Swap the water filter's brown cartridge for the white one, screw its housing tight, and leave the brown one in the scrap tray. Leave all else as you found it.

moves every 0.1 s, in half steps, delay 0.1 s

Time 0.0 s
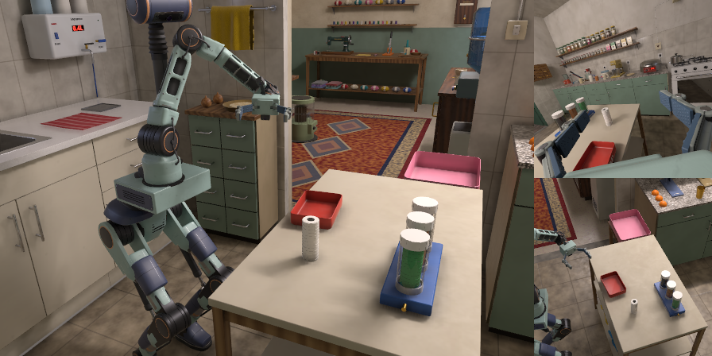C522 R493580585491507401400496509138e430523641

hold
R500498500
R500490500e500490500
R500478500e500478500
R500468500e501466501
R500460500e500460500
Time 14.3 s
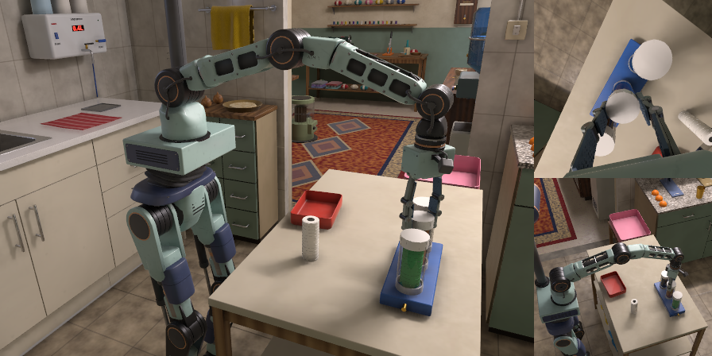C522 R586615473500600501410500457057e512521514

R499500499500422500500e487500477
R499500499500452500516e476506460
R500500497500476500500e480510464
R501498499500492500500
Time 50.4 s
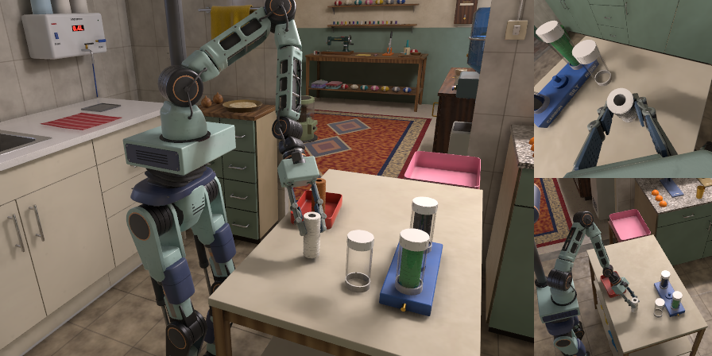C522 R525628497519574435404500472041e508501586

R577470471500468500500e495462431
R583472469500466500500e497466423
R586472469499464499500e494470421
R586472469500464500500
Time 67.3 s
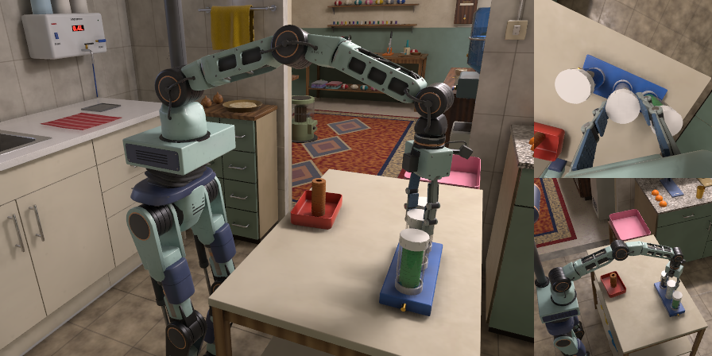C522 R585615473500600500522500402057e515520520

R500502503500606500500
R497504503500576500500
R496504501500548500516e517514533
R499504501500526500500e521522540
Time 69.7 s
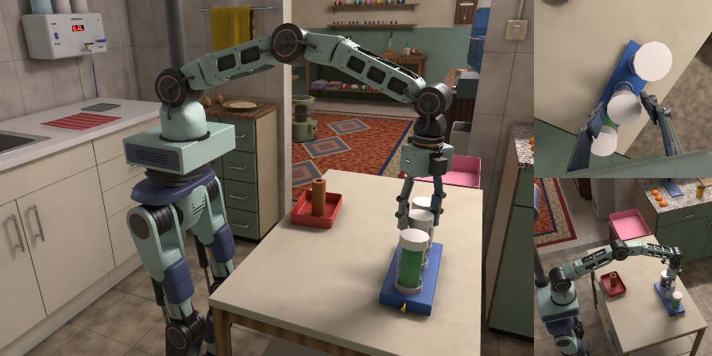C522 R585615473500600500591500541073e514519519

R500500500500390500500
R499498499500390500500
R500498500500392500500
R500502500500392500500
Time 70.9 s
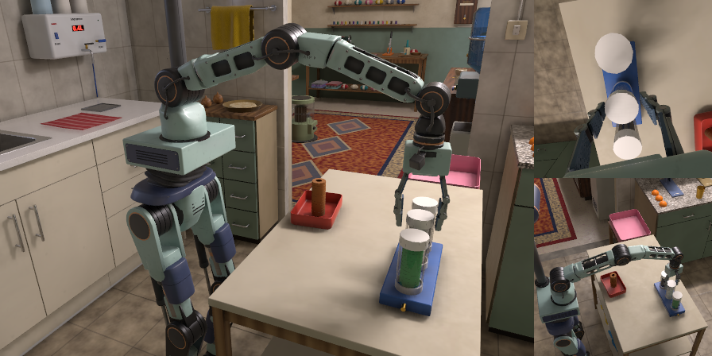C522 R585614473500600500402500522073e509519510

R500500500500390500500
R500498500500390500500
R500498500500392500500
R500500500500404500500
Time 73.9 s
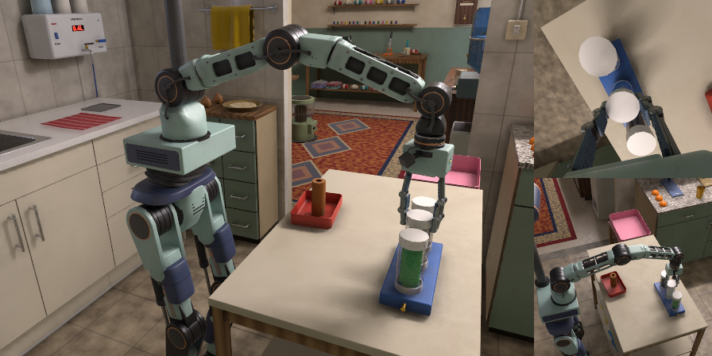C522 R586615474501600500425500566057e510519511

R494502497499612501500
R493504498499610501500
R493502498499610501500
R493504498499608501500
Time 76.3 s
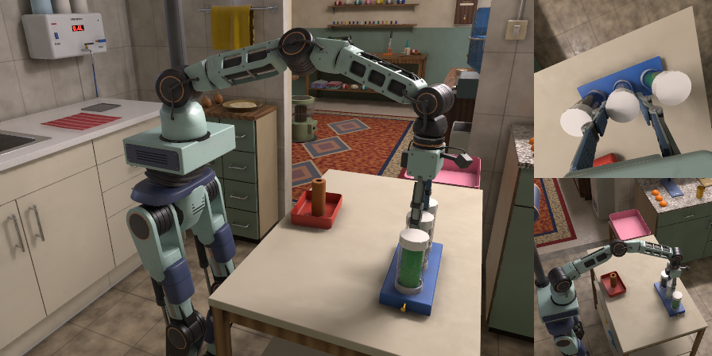C522 R585615473500600500444500417058e519524527

R501502499500510500500e507516513
Re503508506
hold
hold
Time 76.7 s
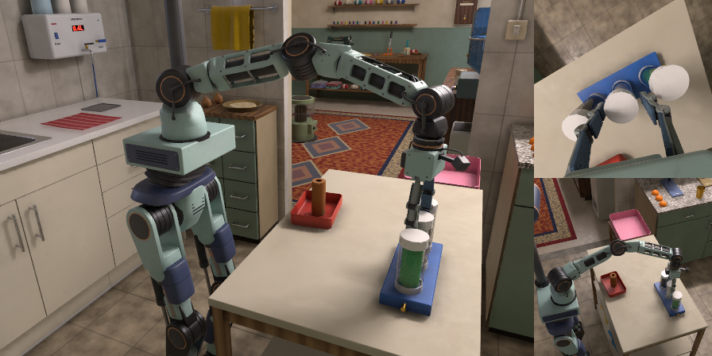C522 R585616473500600500437500422073e521527530

R500500500500472500500
R500500500500440500500
R500500500500416500500
R500500500500400500500
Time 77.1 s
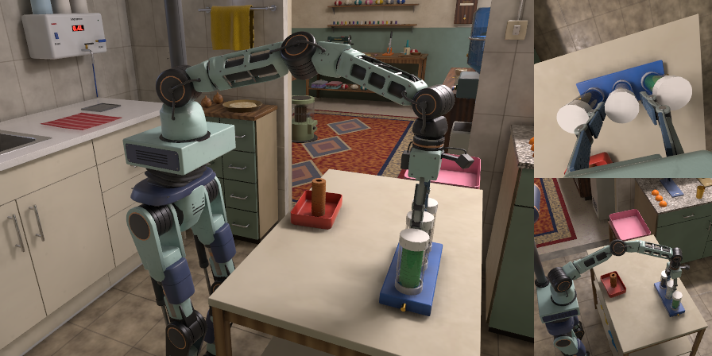C522 R585616473500600500463500407073e520526530

R500498500500390500500
R500498500500390500500
R499500501501392501500
R500500500501392501500
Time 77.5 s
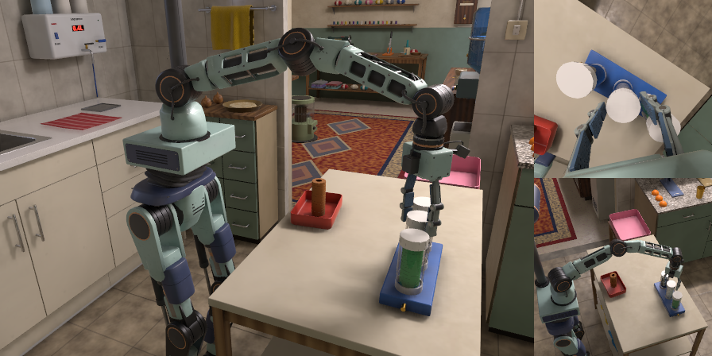C522 R585615473500600500543500410073e519524528

R501500499500390500500
R500500500500390500500
R500500500500392500500e496494496
R500500500500392500500
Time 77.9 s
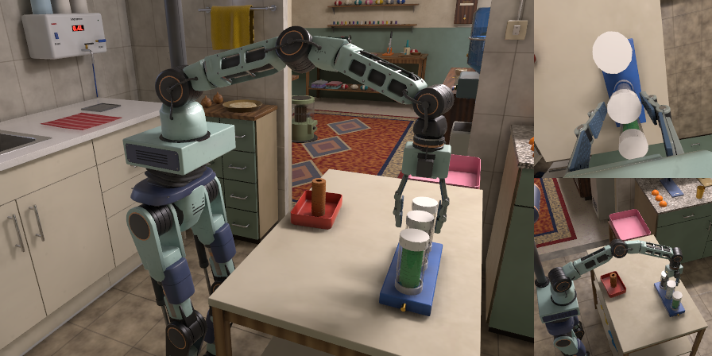C522 R585615473500600500596500471073e518522525

R501500501501390501500
R500500500501390501500
R499500499500390500500
R500498500500390500500
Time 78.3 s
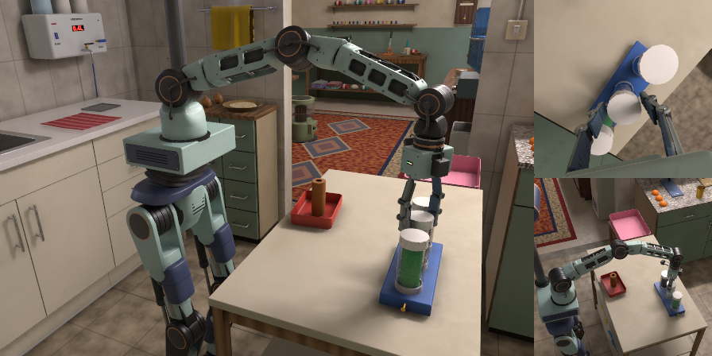C522 R585616473500600500591500542073e517522523

R501498501500392500500
R500502500500392500500
R500500500501390501500
R499498499501390501500
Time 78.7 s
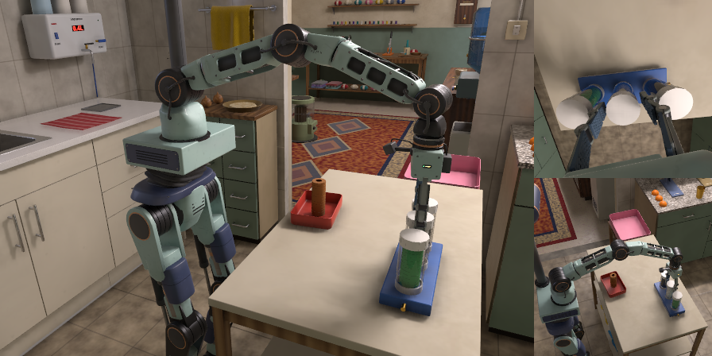C522 R585615473500600500530500595073e515520520

R500500500500392500500
R500500500500390500500
R501500501500390500500
R500500500500392500500e496498493
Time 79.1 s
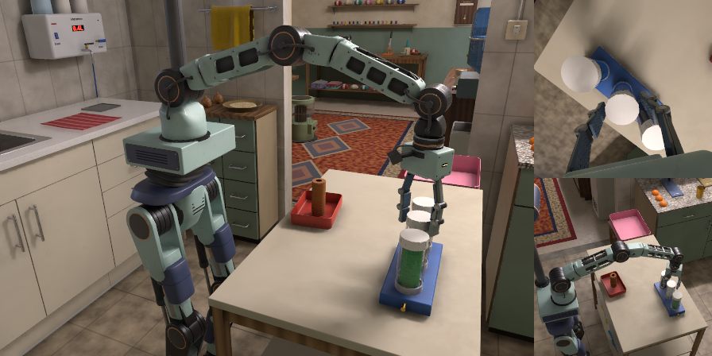C522 R585615473500600500449500586073e513519516

R500500500500390500500
R500500500500390500500
R500500500500392500500
R500500500500390500500
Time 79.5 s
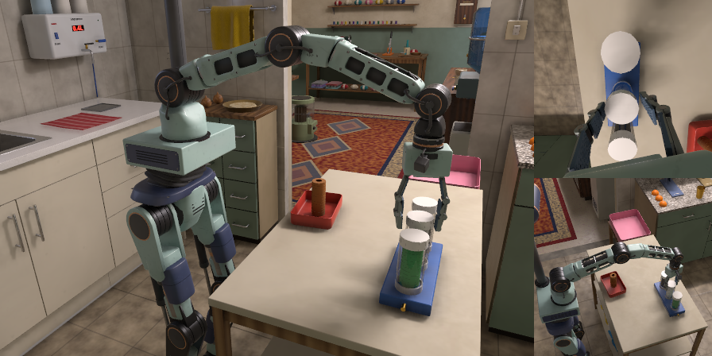C522 R585615473500600500402500521073e511519514

R500500500500390500500
R500500500500394503500
R500500500499410501500
R500500500500430500500
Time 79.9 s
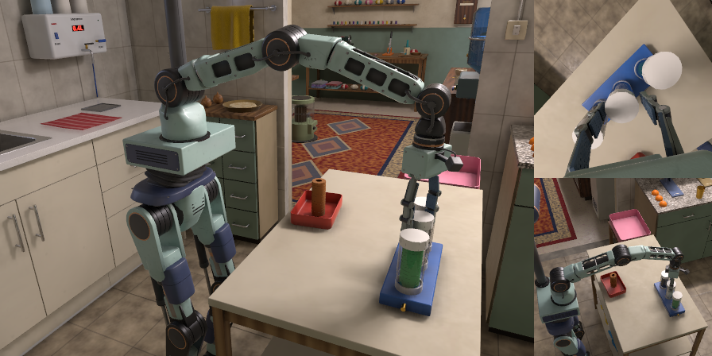C522 R585615473500600500424500435073e510520511

R500498500500460500500
hold
hold
R500500500501502499460
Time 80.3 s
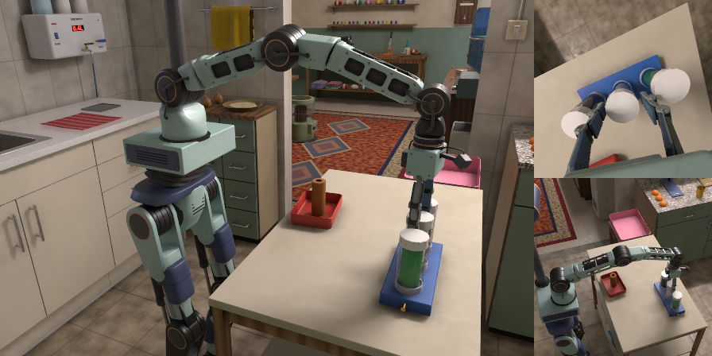C522 R585615473500600500443500418073e509519509

R500500500501502499460
R500500500500500500460
R500500500500500500460
R499500499500500500490
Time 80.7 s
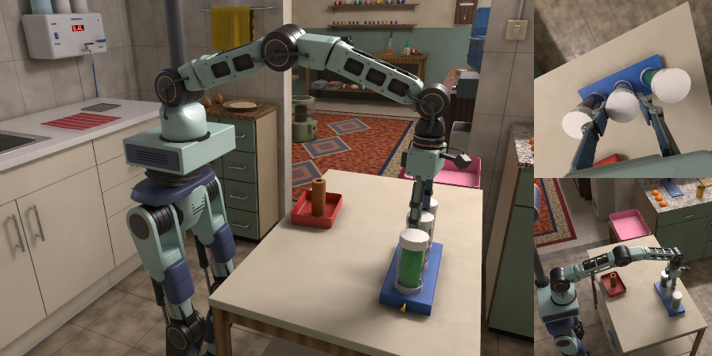C522 R585615473500600500442500418057e509519509

R500500500499500501490
R500500500500500500490
hold
hold
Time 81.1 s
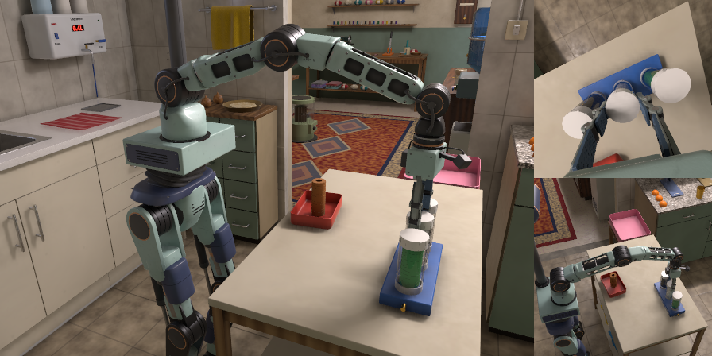C522 R585615474500600500442500418057e509519509

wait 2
R499500499500516500500
R499500499500538500500
R500502500500570500500
R499502499500596500500
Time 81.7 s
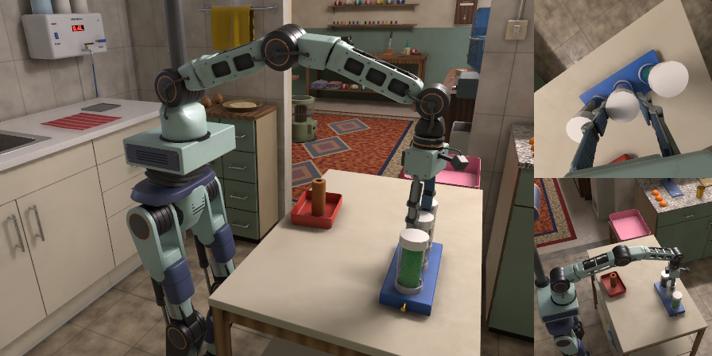C522 R585615474500600500427501432057e509519510

R499502499500606500500
R499502499500608500500
R496502498500610500500
R496502498500610500500
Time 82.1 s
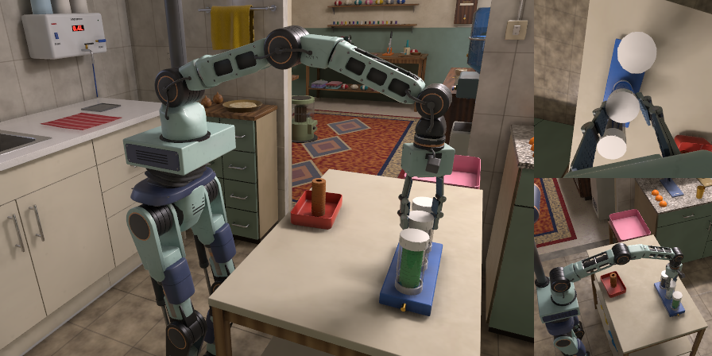C522 R585615474500600500400500505057e511519512

R496502498500612500500e509498522
R496502498500610500500
R494504500500610500500
R494504500500610500500
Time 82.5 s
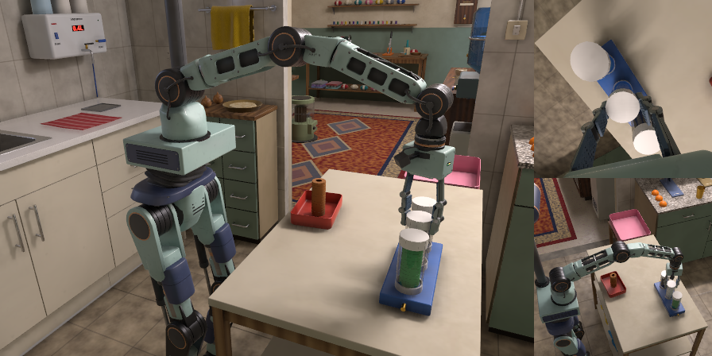C522 R586615474500600500429500571057e513520516

R494504500499608501500
R494504500499610501500
R493504501499610501500
R493504501499610501500
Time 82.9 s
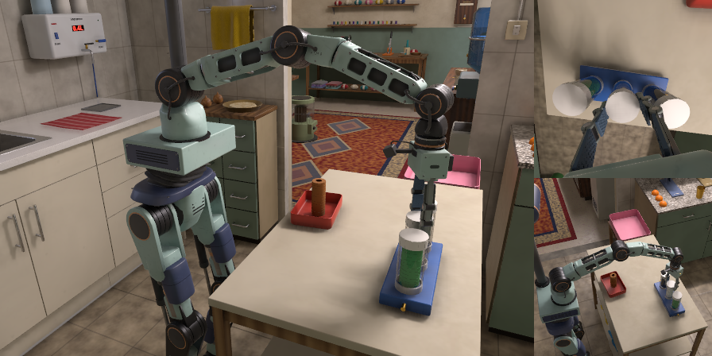C522 R586615473501600500515499599057e514520519

R494504503499610501500
R494506503500610503500
R496506504500610503500
R494506505499608501500
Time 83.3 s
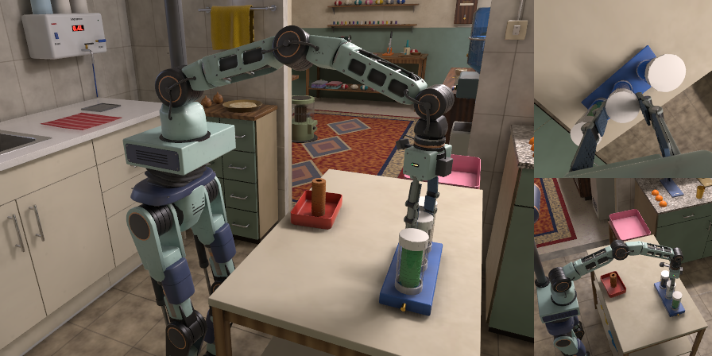C522 R586616473501600501584499555057e516521521

R494506505499608501500
R497506506499610501500
R497506506500610503500e512514522
R497506506499610501500
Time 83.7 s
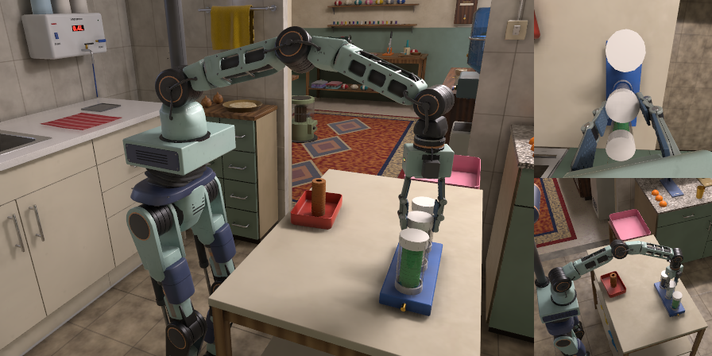C522 R585616473501600501597500475057e517522523

R497506506499608501500
R498506507499610501500
R498506507499610501500
R500506506499608501500
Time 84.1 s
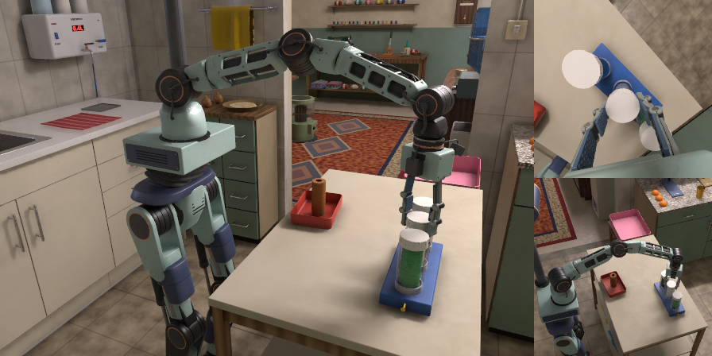C522 R585616473501600500547500412057e519524527

R498506504499610501500
R498506504499606501500
R500506503499580501500
R500506503499552501500
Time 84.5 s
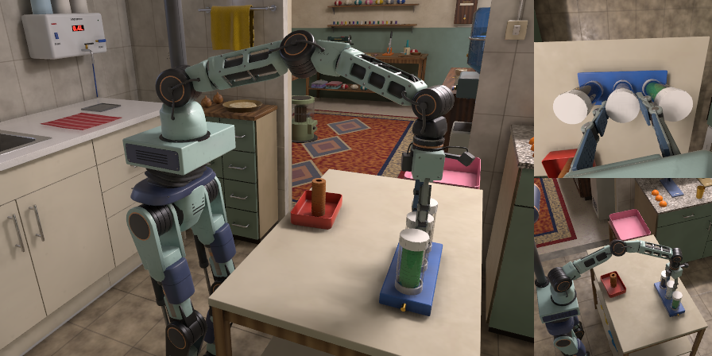C522 R585616473501600500478500402057e520526529

R500506503499526501500
R499506501500512500500
hold
hold
R499506501500510500519
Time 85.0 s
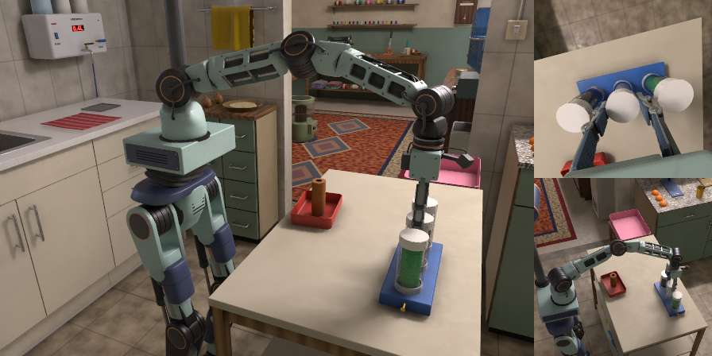C522 R585616473500600500459500409057e520526529

hold
R501504501
hold
R500496500
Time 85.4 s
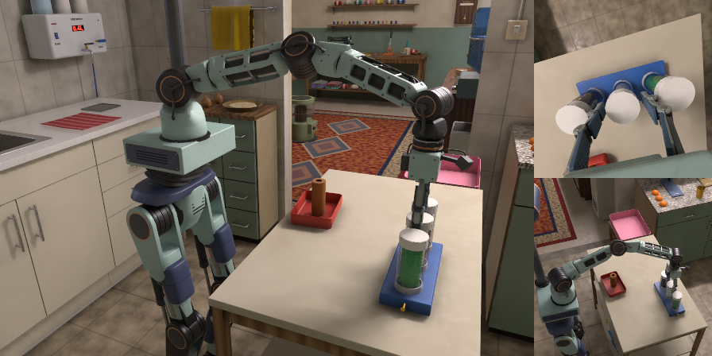C522 R585617473500600500456500410076e520526529

R500474500
R499450501500502500534
R491438505496500493500e495446535
R484438509492500486500e487418562
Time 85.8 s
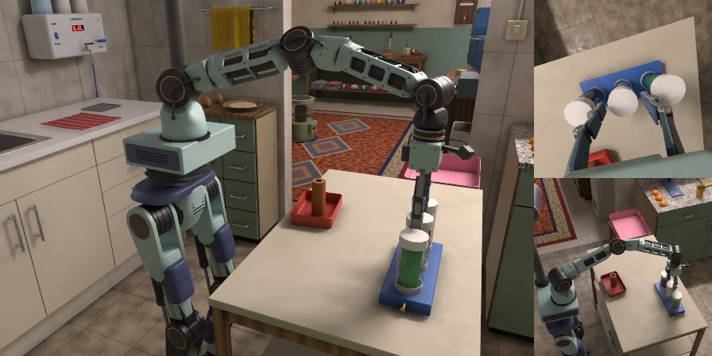C522 R585609473501600500455500411081e520523530

R478448515487500477500
R473462517484500471500
R467472517484500471500
R465472519483500473500
